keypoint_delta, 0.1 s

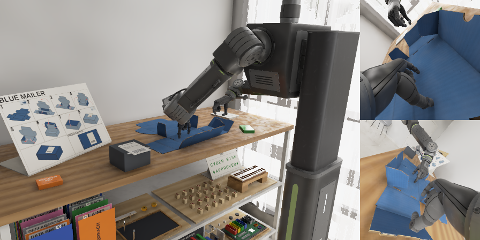R 218 410 1547, -23 97 -12, -85 -26 -46, 28, tips 13 10 91, 13 65 92, 5 37 63, -8 34 55, -18 33 50. L 31 473 1408, 0 100 1, -56 0 -83, 47, tips 13 1 104, 13 -81 105, 5 -37 63, -8 -34 55, -17 -33 50. Base. Camera 487, 1 27 96, 100 -2 0

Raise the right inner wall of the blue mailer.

R517503520508502506495501511t500500499i499502500m500500500r500500500l500500500 L500514498509500513493500488t499490500i502511501m500500500r500500500l499500500 B500500500
